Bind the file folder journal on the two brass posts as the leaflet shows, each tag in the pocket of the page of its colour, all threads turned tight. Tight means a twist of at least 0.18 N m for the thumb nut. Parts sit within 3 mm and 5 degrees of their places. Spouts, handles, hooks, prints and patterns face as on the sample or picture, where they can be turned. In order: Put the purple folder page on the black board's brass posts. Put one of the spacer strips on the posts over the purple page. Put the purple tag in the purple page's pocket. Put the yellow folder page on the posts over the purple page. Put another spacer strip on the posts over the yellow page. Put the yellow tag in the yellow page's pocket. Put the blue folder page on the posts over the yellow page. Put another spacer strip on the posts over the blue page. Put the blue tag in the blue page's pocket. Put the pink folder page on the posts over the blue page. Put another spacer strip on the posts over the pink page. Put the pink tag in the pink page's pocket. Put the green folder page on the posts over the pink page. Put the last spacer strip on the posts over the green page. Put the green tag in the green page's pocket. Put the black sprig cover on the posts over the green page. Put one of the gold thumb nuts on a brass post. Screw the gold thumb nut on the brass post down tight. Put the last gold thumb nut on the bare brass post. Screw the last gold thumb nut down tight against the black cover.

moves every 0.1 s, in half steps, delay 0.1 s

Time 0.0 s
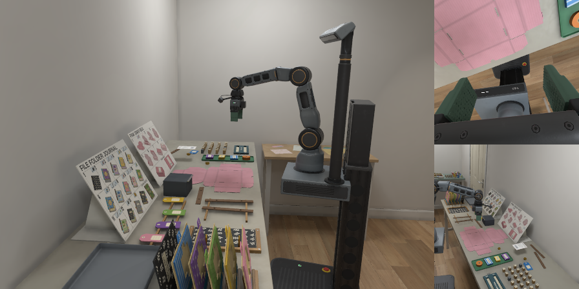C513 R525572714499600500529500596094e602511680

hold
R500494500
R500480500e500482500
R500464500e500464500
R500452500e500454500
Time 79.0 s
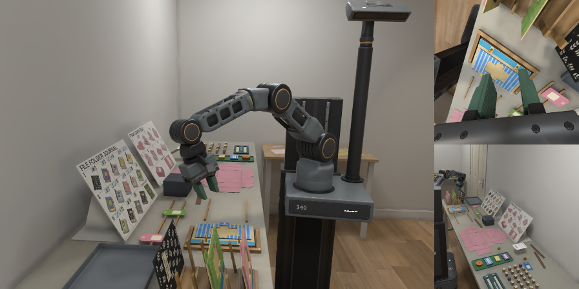C513 R496591488532595507423530443033e546525535

B434500501
B430500501
B428500501
B429500501
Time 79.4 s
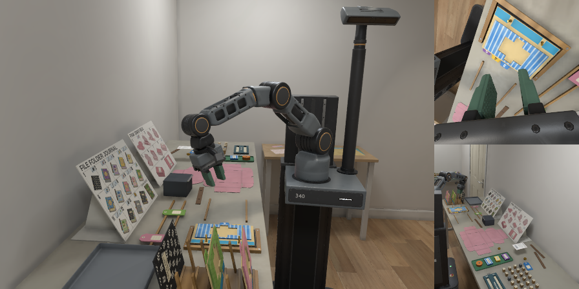C513 R502591517532595507424530443033e551525564

B430500501
B431500501
B435500501
B438500501
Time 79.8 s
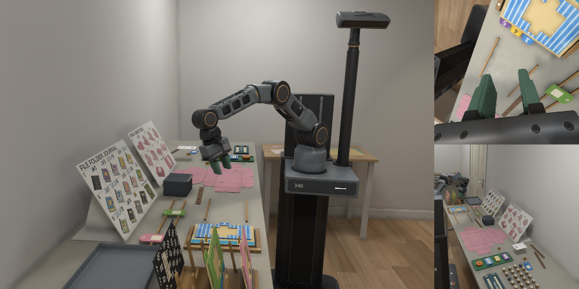C513 R507591546532595507424530443033e557525593

B444500501
B450500501
B456500500
B464500500
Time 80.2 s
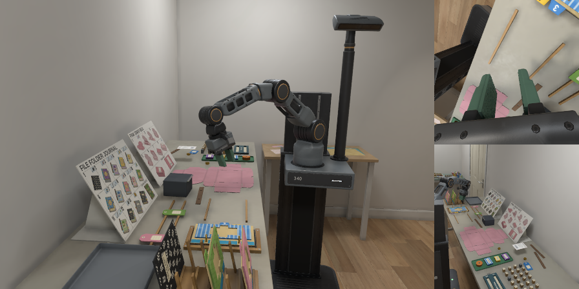C513 R511591568532595507424530443033e561525614

B473500500
B481500500
B489500500
B494500498
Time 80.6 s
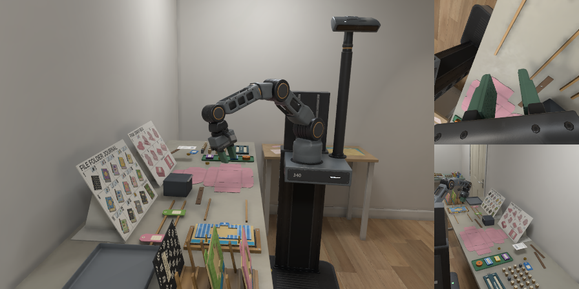C513 R513591577532595507424530443033e562525623

B491500490
B481500477
R499498506 B470501463
R497498508 B460502451
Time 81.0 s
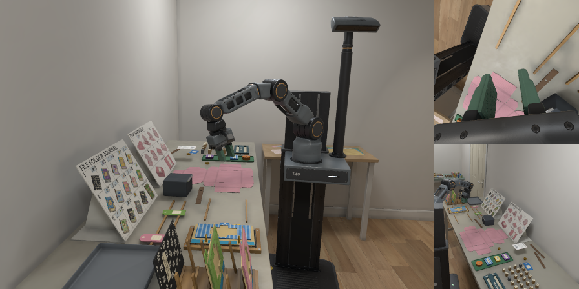C513 R508591590532595505421530447033e561525634

B452503442
B445503436
B440504431
B436505426
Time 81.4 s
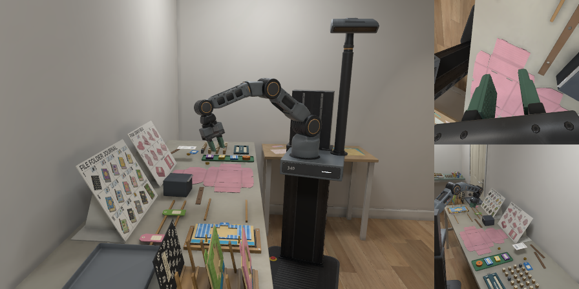C513 R500591633533595499412530463033e560525667

R500498502 B433505422
B433505424
B434505425
B437505428
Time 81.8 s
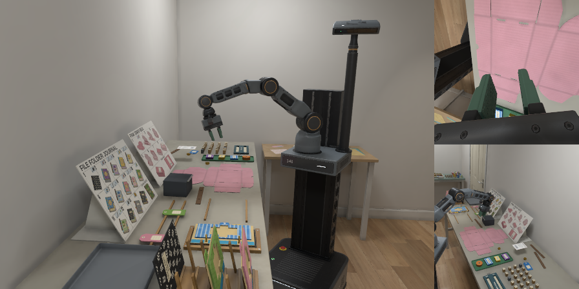C513 R501591689532595491406530484033e567525707

B441504434
B448503442
B456503450
B465502459
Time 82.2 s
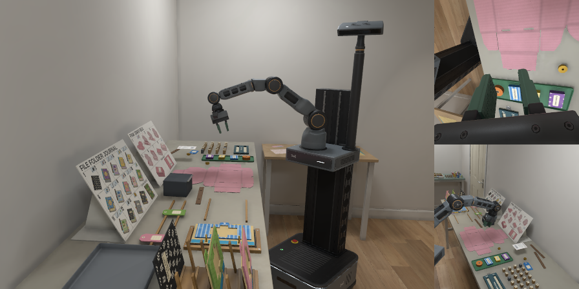C513 R512591731529595486405530502033e580525737

R498502497 B474501471
B484501484
R500500493 B495501492
R499500496 B506501491
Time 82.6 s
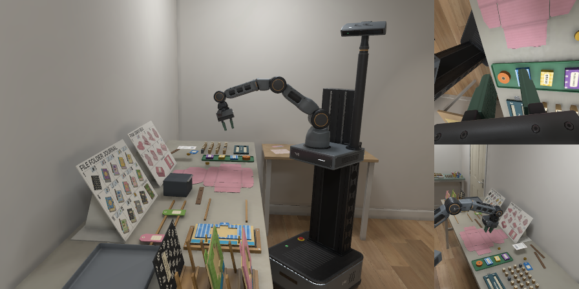C513 R517591744528595484405530507033e585525746

B515501482
R498502501 B524500467
B532499454
R497502502 B540498445
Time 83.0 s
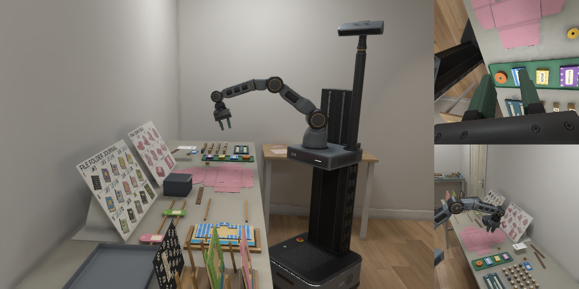C513 R510591748527595482406530514033e578525746

B547498439
R498500501 B553497431
B558496424
B563495419
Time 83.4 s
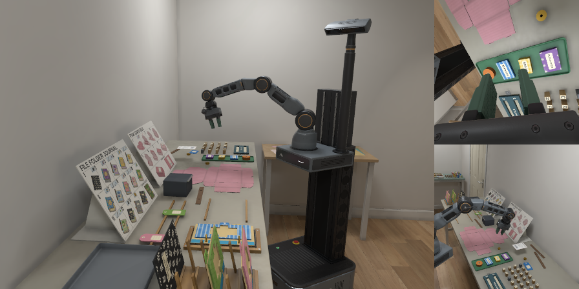C513 R494591764523595478410530531033e560525749

B565494418
B567494416
B568494417
B567494421
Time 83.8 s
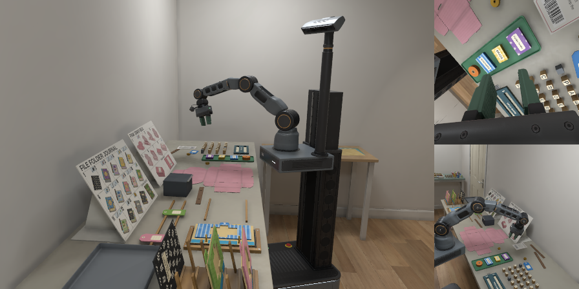C513 R478591789517595472420530552033e538525757

B564494423
B561495427
B556495435
B551496442
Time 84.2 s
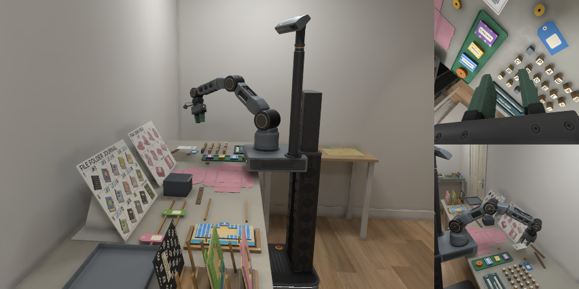C513 R468591814511595469434530569033e521525770

B545497450
B538497459
R500500498 B529498467
B520498478
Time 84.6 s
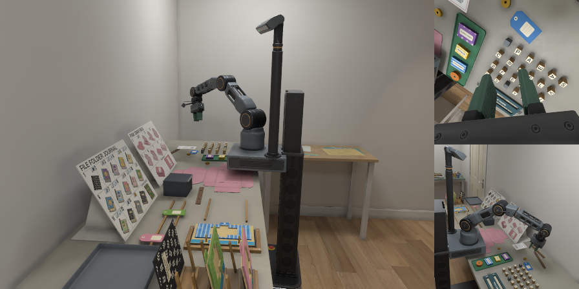C513 R465591830507594468444530577033e511525779

R500498498 B511498490
hold
hold
hold
